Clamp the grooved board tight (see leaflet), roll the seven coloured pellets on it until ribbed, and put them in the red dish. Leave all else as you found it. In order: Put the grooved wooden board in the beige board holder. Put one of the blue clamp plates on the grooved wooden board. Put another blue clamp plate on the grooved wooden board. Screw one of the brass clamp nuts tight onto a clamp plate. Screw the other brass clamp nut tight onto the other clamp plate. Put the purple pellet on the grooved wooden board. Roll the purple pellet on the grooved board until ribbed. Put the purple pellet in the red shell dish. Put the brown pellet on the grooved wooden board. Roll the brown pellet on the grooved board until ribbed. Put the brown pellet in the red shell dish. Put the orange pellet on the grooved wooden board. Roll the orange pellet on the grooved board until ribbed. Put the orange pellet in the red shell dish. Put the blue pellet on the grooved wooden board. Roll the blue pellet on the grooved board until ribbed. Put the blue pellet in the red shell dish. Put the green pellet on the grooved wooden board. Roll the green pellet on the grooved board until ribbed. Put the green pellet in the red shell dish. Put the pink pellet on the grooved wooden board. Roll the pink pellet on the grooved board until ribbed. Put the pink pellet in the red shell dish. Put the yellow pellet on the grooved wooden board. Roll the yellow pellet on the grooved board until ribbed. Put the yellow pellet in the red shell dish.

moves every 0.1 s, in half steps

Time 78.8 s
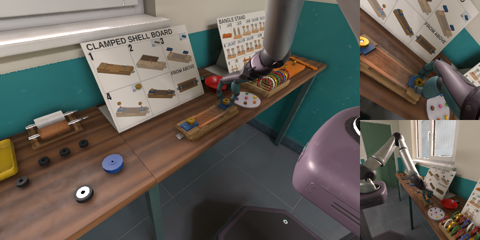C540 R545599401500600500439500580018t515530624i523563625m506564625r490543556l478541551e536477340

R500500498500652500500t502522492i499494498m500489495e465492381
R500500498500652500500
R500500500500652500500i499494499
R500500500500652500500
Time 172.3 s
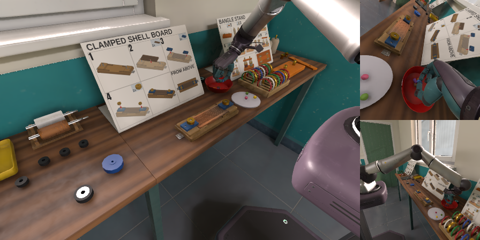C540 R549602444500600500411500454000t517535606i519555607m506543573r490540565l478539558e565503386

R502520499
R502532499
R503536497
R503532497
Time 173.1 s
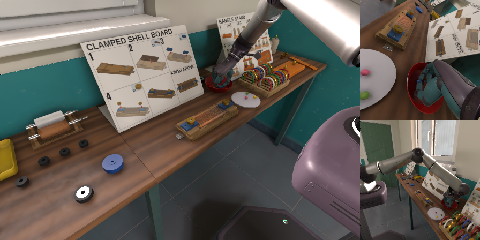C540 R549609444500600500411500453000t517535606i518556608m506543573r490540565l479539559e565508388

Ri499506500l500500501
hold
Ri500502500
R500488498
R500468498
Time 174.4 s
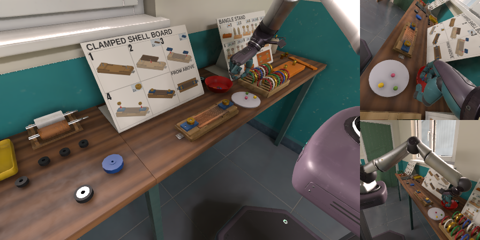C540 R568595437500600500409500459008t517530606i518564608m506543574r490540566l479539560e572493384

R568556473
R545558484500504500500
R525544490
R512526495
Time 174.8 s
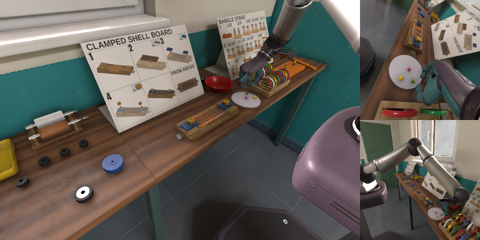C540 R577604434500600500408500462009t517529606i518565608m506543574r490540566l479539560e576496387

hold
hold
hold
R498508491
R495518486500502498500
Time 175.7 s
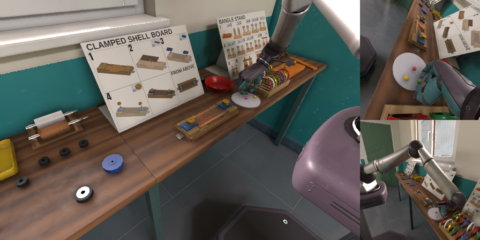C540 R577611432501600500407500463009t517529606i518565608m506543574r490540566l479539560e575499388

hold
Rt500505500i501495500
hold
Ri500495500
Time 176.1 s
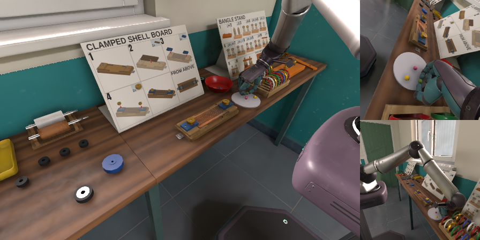C540 R577611432500600500407500462005t517533606i518561608m506543574r490540566l479539560e575499388

hold
Rt500501500
Rt500497499i500498499
Rt500499499i500497499m500500499r500500499l500500499
R500496500m500500498r500501498l500500498
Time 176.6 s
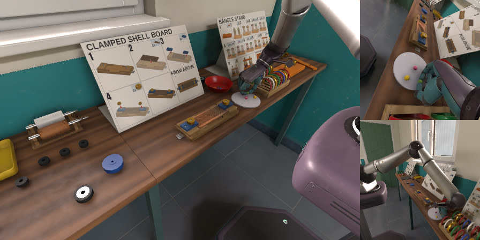C540 R577611432500600500407500462003t517533606i518558608m506543574r490540565l479539560e575499388

R498494500m500500497
R500490498i500499500r500501498l500500498
R500482498i500499500
R500464498t500501500
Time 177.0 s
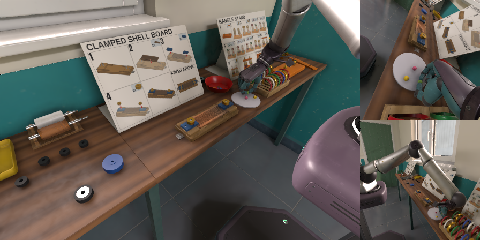C540 R577610432500600500407500462001t517533605i519557607m507543571r490541563l478539557e575498388

R495444495
R478426480500496500500
R458420459500492500500i500499500
R429438434500488500500e462430444
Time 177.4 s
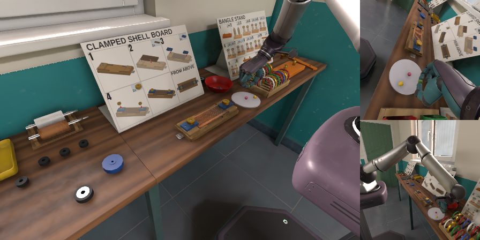C540 R574600430500600500408500461000t517534606i519556608m507543571r490541563l478539557e573491383

R409464417500486500500
R395486405500484500500m500500501r500499501l501500501
R390496400500482500500
R388498400500482500500t500500501
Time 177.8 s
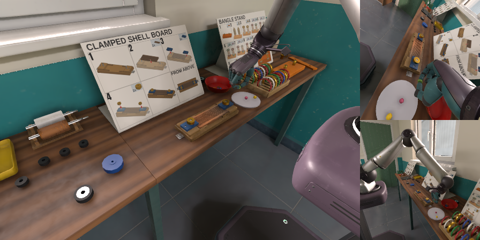C540 R558595416500600500412500453000t517534606i519556608m507543571r491540564l479539558e564481373

R390498400498482500500m500501501
R390500400498484500500r499500501
R392502400498484500500l500500501
R397506404500484500500m500500501
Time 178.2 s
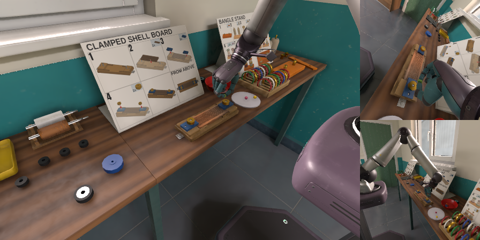C540 R540595399501600500417501445001t517534607i519556608m507544572r490540564l479539558e556476362

R404512411500484502500
R418526423500486502500
R432542439500488502500
R456552459500492500500
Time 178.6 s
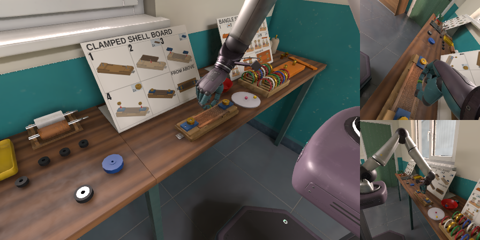C540 R525599386500600500422500438001t517534607i519556608m507543573r490540565l479539559e550475356

R477552476
R492536490
hold
hold
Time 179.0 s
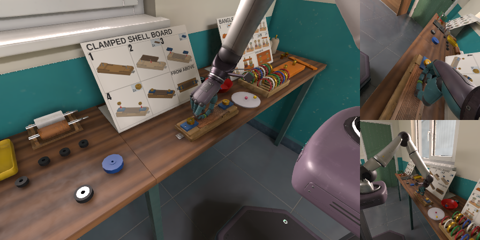C540 R522606382501600500423500436001t517534607i519556608m507543573r490540565l479539559e546480358

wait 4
Ri500501500r500500501
Rt500499500i499504500m500500501l500500501
Rt500498500i499506500
hold
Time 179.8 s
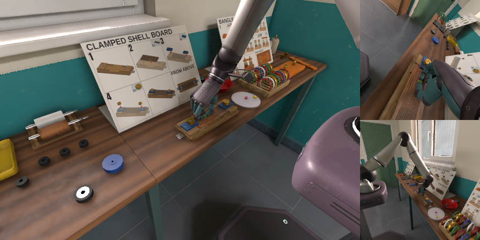C540 R522606383501600500423500436003t517533607i518559608m507543574r490540566l479539559e547480358

hold
R502496500
R502488500
R502478500t500502500
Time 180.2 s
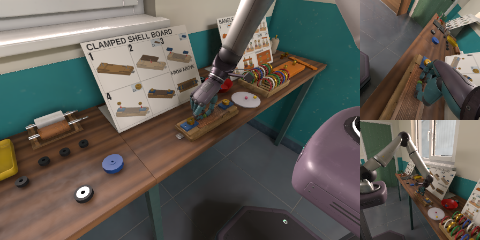C540 R522606383501600500423500437006t517532607i518562608m507543574r490540566l478539560e547479358

R499476498t501504499i501497499l501500499
R495480495t500505500i500495500l501500500
R494490492
R494500492
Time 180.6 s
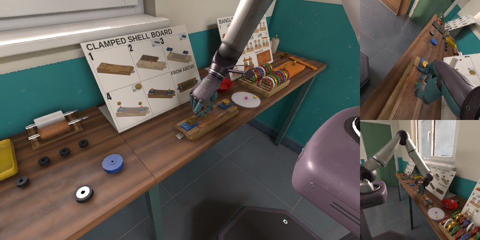C540 R521603382500600500423500436000t518536606i518558608m507543574r490540566l479539559e547477356

R497510495i500498500
R500518498t500498499i500498499
R514514510t501504497i502493497m500500498r500500498l500500498
R529508523t500500499i500498499m499500500r501500500l499500500e512510526
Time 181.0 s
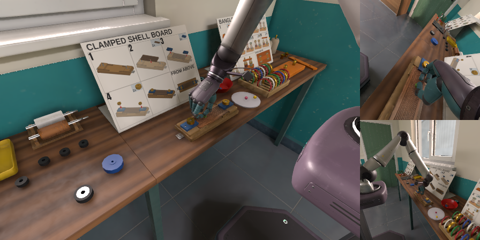C540 R521605382501600500423500436000t518537606i519555607m507543573r490540565l479539559e546479357

R547502536t501504498i501496498m500500498r500500498l500500498
R557500544t500499502i499504502m500500502r500500501l500500501
R557500544r500500501
R549500536i499504502
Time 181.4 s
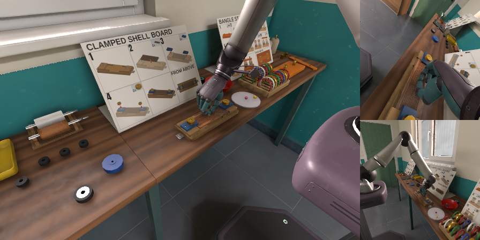C540 R529605388500600500423500437000t518538606i519555607m507543574r490540565l478539559e550480362

R520500513i499502501r500500501
R490498489
R462498468
R449498457
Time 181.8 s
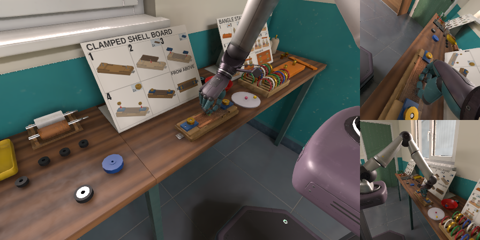C540 R530605389500600500423500437000t518538607i518557608m507543575r490540566l478539559e550480362

R447500455
R454500460
R483500484
R514498510
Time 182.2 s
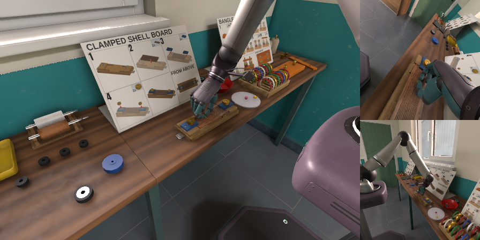C540 R522605383501600500423501436000t518538607i518557608m507543575r490540566l478539559e547479358

R542498532
R554498542i500499500
R555500544
R551498537
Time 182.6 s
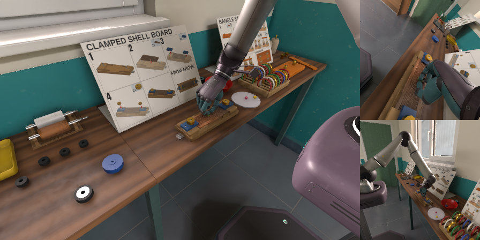C540 R529605388500600500423500436000t518538607i519556608m507543575r490540566l478539559e549480361

R533488524
R509480504
R469480474
R438488448
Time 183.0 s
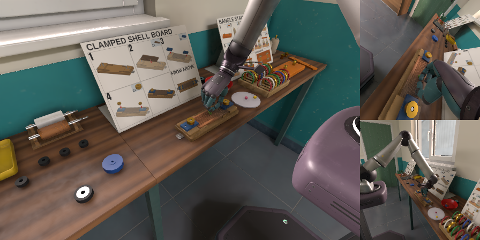C540 R532603391500600500423500437000t518538607i519556608m507543575r490540566l478539559e551479362

R438506448
R463518467
R502518500
R533510524
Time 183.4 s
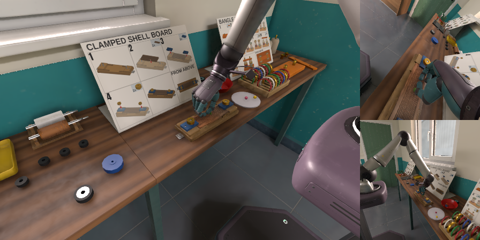C540 R524605384501600500423501436000t518538607i519556608m507543575r490540566l478539559e548479358

R554502542
R558500542
R530500521
R495500495
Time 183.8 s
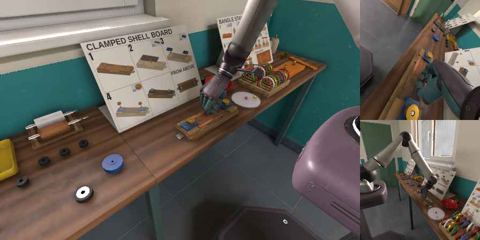C540 R532605391500600500423500437000t518538606i519556608m507543575r490540566l478539559e550480363

R468500472t499500500
R459496464t499496500i499504500
R470488472t499495500
R488478489t500493500i500505500
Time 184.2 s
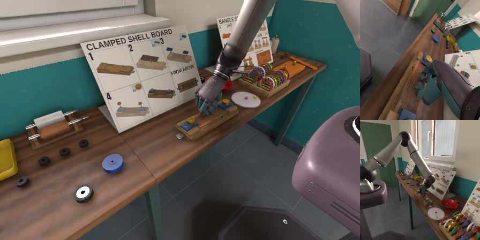C540 R526605386501600500423500436001t517535606i518559608m507543575r490540566l478539559e548479359

R508476518t500494501i499505500
R523480540t501497500
R523488540
hold
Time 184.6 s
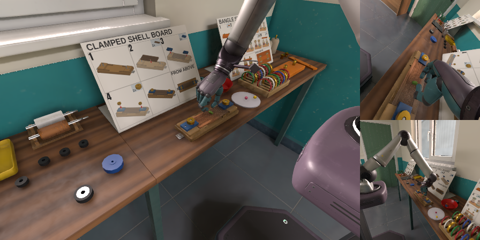C540 R528602390500600500423500437008t518530607i518563608m507543575r490540566l478539559e550478360

hold
hold
hold
R504508493
R506518485
